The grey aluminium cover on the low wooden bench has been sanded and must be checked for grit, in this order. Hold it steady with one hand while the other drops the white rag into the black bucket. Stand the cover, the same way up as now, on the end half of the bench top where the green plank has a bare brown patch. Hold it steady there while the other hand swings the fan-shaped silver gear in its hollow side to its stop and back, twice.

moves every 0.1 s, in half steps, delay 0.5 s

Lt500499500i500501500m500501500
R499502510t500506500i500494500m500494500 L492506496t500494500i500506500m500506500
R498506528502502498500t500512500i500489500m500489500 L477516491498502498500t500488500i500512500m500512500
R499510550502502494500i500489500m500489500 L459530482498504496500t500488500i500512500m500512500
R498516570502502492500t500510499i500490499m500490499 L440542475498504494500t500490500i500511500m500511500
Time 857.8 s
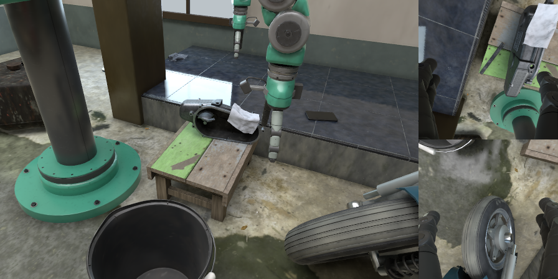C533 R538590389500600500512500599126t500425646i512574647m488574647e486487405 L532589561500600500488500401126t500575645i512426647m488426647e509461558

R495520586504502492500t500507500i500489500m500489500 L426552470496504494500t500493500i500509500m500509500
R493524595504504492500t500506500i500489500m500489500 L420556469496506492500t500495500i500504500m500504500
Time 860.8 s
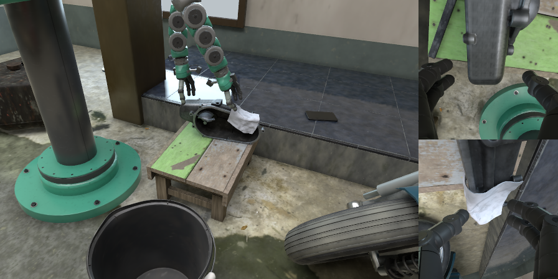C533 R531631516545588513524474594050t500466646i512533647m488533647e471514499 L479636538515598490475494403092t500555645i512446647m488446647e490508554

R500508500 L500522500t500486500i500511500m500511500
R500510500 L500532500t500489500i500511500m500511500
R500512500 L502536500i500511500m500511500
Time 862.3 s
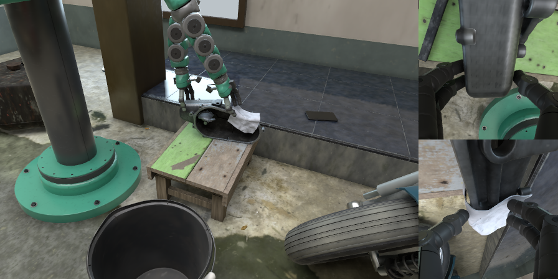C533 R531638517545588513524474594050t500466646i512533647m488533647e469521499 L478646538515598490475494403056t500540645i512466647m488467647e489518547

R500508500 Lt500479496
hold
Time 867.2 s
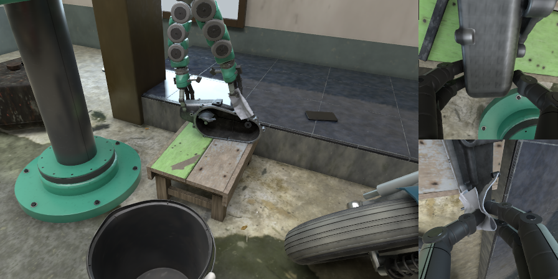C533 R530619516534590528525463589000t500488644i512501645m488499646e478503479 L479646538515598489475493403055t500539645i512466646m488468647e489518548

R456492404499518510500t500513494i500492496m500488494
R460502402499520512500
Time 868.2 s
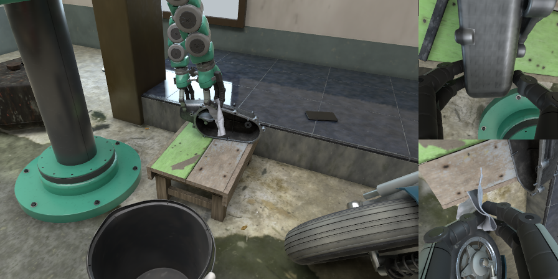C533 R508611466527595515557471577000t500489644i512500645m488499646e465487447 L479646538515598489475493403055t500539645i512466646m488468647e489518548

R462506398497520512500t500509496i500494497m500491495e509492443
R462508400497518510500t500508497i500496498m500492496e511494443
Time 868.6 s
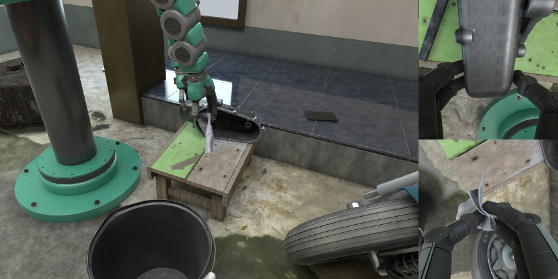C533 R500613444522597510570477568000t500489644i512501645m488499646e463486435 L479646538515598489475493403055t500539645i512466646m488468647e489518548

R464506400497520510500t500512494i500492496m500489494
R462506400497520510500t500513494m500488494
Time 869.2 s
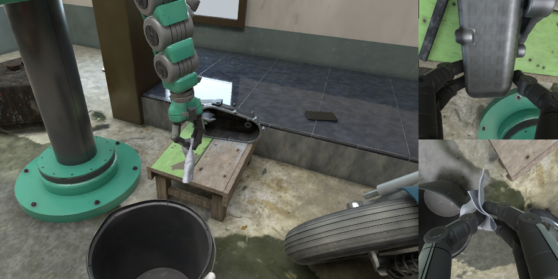C533 R488615410512599504585487551000t500489644i512501645m488499646e465485412 L479646538515598489475493403055t500539645i512466646m488468647e489518548

R463542410496514508500m500488494
R465558418498510506500
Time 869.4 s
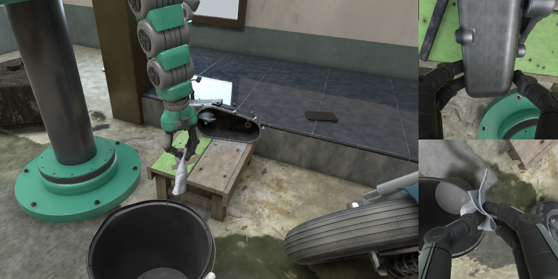C533 R484616399509600503589491544000t500489644i512501645m488499646e465485402 L479646538515598489475493403055t500539645i512466646m488468647e489518548

R469566422498506504500
R470568434498504502500
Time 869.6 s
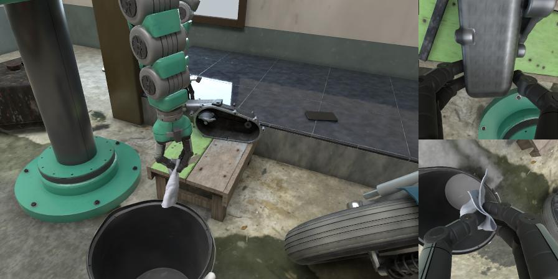C533 R480618388505600502592494538000t500489644i512501645m488499646e464487393 L479646538515598489475493403055t500539645i512467646m488468647e489518548

R477562443496504500500
R484548459
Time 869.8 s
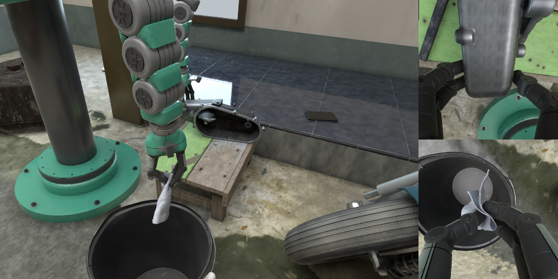C533 R476622378502600501595497533000t500489644i512501645m488499646e461491384 L479646538515598489475493403055t500539645i512466646m488468647e489518548

R490532473498502500500
R497516486t500510496i500493497m500490495
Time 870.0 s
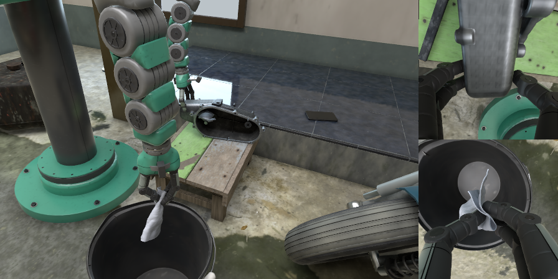C533 R473630370501600501595499530000t500489644i512501645m488499646e458499376 L479646538515598489475493403055t500539645i512466646m488468647e489518548

R498506498t500506498i500497499m500494497
Rt500504498i500498499m500495497
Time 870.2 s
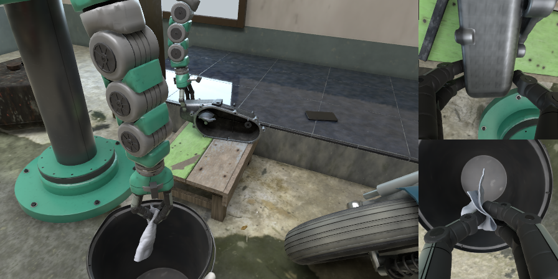C533 R470637363500600501596500528000t500489644i512501645m488499646e454506371 L479646538515598489475493403055t500539645i512466646m488468647e489518548

hold
hold
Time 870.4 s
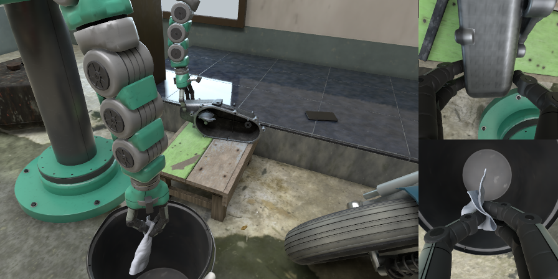C533 R469640359500600500596500528000t500489644i512501645m488499646e453510369 L479646538515598489475493403055t500539645i512466646m488468647e489518548

hold
R500500500t500504499m500495498
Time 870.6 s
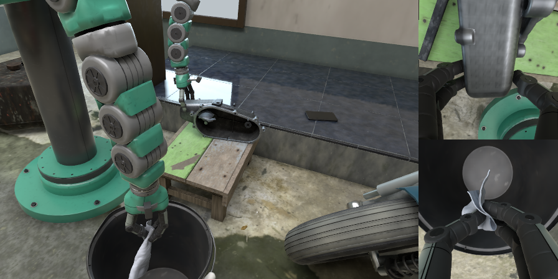C533 R469641359500600500596500527000t500489644i512501645m488499646e453511369 L479646538515598489475493403055t500539645i512466646m488468647e489518548

Rt500497500i500507501m500505500
Rt500481502i500523503m500525502
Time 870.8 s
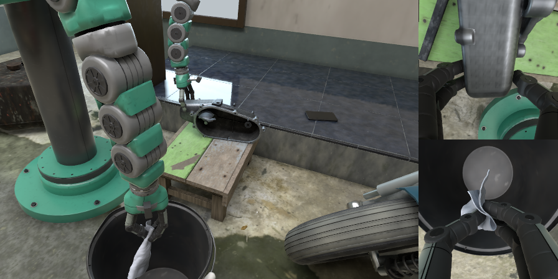C533 R469641359500600500596500527000t500489644i512501645m488499646e453511369 L479646538515598489475493403055t500539645i512466646m488468647e489518548

Rt500471502i500537502m500538501
Rt500471501m500533501
Ri500525499m500524499
Ri500513499m500514498
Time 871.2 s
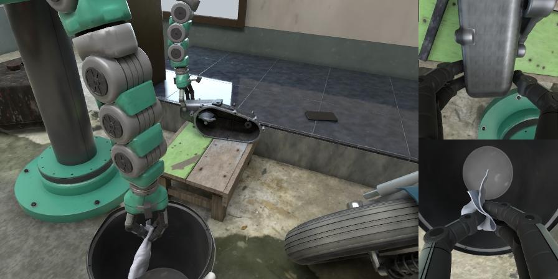C533 R469641359500600500596500527000t500489644i512501645m488499646e453511369 L479646538515598489475493403055t500539645i512466646m488468647e489518548

Rm500508499
hold
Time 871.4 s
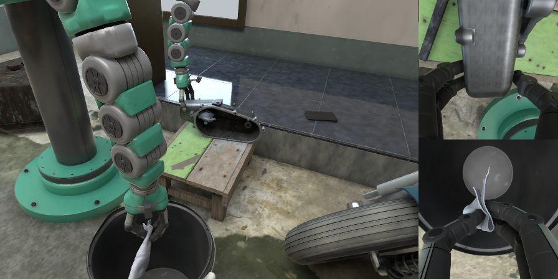C533 R469641359500600500596500527014t500480645i512512647m488510647e453511369 L479646538515598489475493403055t500539645i512466646m488468647e489518548

hold
hold
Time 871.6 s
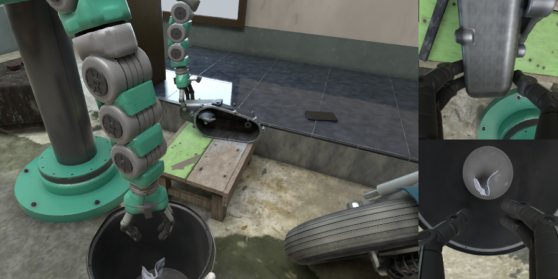C533 R469641359500600500596500527054t500461646i512534647m488533648e453511369 L479646538515598489475493403055t500539645i512466646m488468647e489518548

hold
R501498510500492500500t500495500i500505500m500505500 L500500500t500488498i500509498m500509498
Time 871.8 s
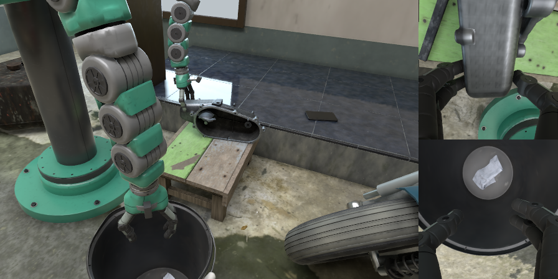C533 R469641359500600500596500527067t500457646i512541647m488540647e453511369 L479646538515598489475493403055t500539645i512466646m488468647e489518548

R499498522500486500500t500489500i500511500m500511500 L500496500t500499500i500501500m500501500
R498496532500478498500t500485500i500515500m500515500 L500482500t500501500i500499500m500499500
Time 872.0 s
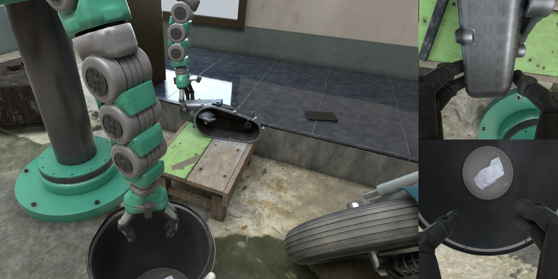C533 R469641359500600500596500527069t500456646i512543647m488542647e453511369 L479646538515598489475493403055t500539645i512466646m488468647e489518548

R498494540500470498500t500489500 L500462498t500502500i500499500m500499500
R499494548500466498500 L504440498t500502500i500498500m500498500
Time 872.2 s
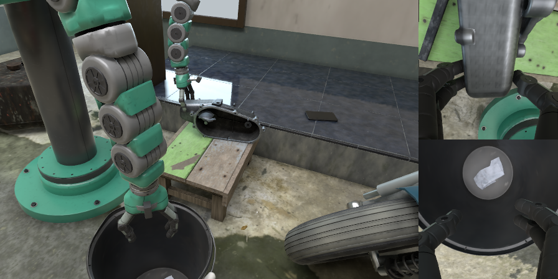C533 R469641359500600500596500527069t500456646i512543647m488543647e453511369 L479646538515598489475493403055t500539645i512466646m488468647e489518548

R497494554502464498500 L514432495500500504500t500503500i500497500m500497500
R499492554502464498500 L547448487504498508500t500508500i500491500m500489500
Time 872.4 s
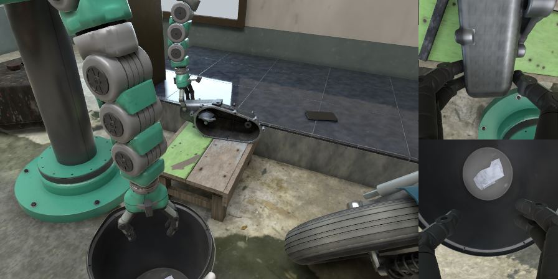C533 R468641362500600500595500533077t500452646i512547647m488547647e453510370 L479646538515598489475493403056t500539645i512466646m488467647e489518548

R499492550500464498500 L575470480507498510500t500512500i500486500m500484500
R497494552500464498500 L592486471509498512500t500516500i500482500m500481500
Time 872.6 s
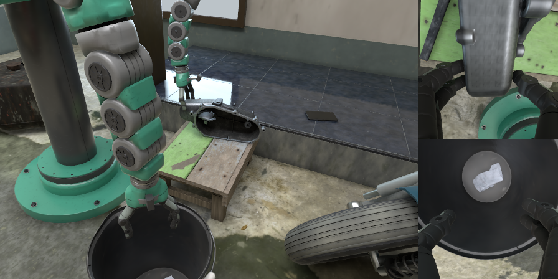C533 R468640366501600500590499543096t500443646i512556647m488556647e454509372 L479642538516598489475494403057t500540645i512465647m488467647e489514550

R495494554502464500500 L590496469509496514500t500513500i500485500m500484500
R498496542502470500500 L571500474507496510500t500507500
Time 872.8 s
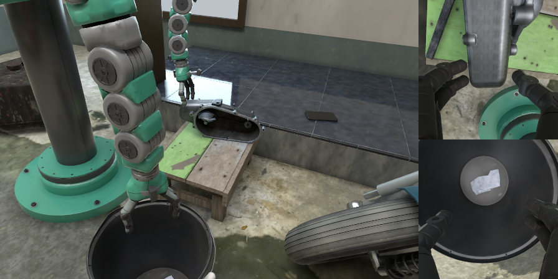C533 R468640372502600500583499555099t500441646i512558647m488558647e455508376 L480634537515598490475494403060t500541645i512464647m488465647e490506553

R500498530502478498500 L549500483506498506500
R500498526500482498500 L535502490504500504500
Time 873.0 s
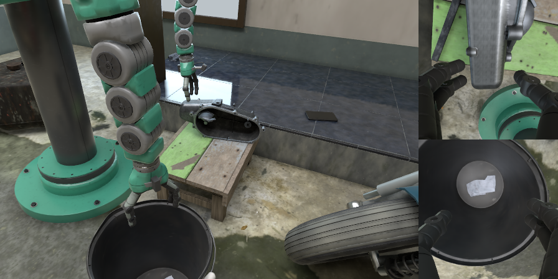C533 R468639377503600500575498566099t500441646i512558647m488558647e456506380 L488631535511599492476495403072t500547645i512458647m488458647e494500548

R500498526500482500500 L538502492504500504500
R498496536502476500500 L533502490502500504500
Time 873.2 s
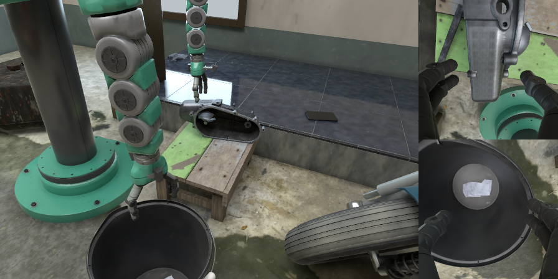C533 R467638383503600501565498576100t500441646i512558647m488558647e456505384 L498630532506600495478497403093t500557646i512447647m488447647e498498538

R495496548502468498500 L529502488502498504500
R495494554500464498500 L518502493
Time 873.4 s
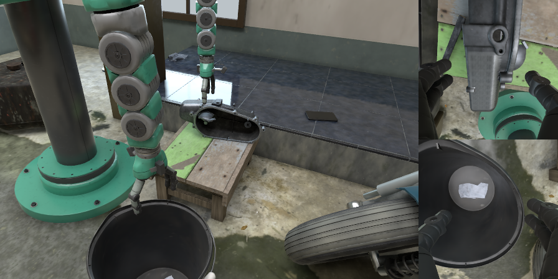C533 R467637387503600501558497581100t500441646i512558647m488558647e456505386 L503630530503600498479498402099t500559646i512443647m488443647e500497533

R497494552500464498500
R497496552502464498500
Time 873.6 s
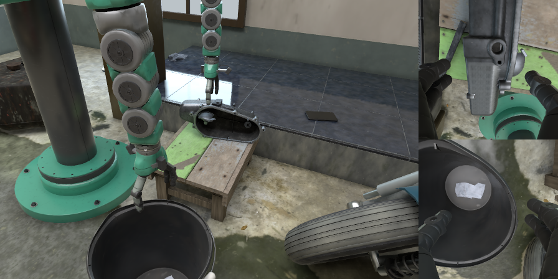C533 R467637390503600501552497585100t500441646i512558647m488558647e457504389 L507630529502600499479500402099t500559646i512443647m488442647e502497531

R497496552502464498500 L500500500
R497494550502466500500 L500500502
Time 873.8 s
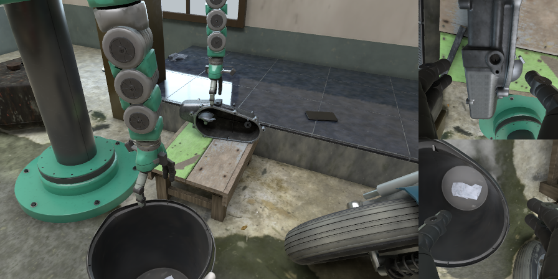C533 R467636395504600502542497591100t500441646i512558647m488558647e456504393 L510630528500600500479500402099t500559646i512443647m488442647e503498528

R499496544500470500500e494496532
R500498534500476498500e502498528
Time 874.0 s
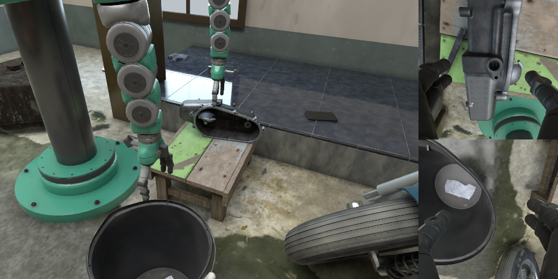C533 R466635401504600502529497596100t500441646i512558647m488558647e456503398 L511630528500600500480500402099t500559646i512443647m488442647e503498528

R499498522502484498500e499498516
R499498510502492500500
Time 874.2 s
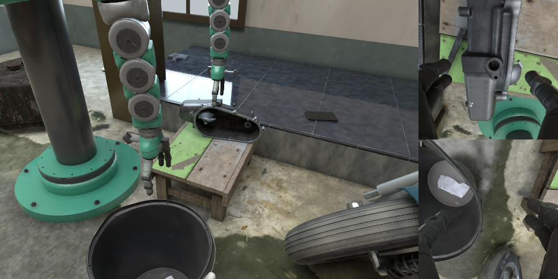C533 R466635407505600503515496599100t500441646i512558647m488558647e454502402 L511630528500600500480500402099t500559646i512443647m488442647e503498528

R500500504
hold
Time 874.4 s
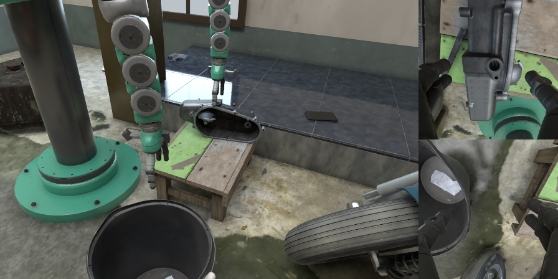C533 R465634412504600503503497600100t500441646i512558647m488558647e454502406 L511630528500600500480500402099t500559646i512443647m488442647e503498528

hold
L500510500t500495500i500501500m500501500
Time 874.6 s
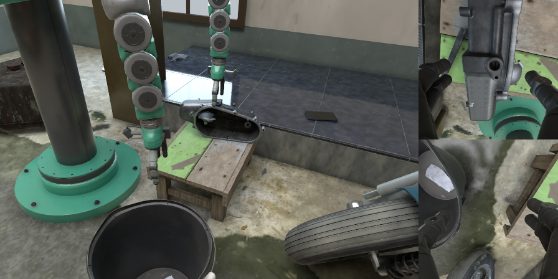C533 R465634415505600504497496600100t500441646i512558647m488558647e454502408 L511630528500600500480500402099t500559646i512443647m488442647e503498528

L500518500t500494500i500504500m500503500
L500522500t500494500
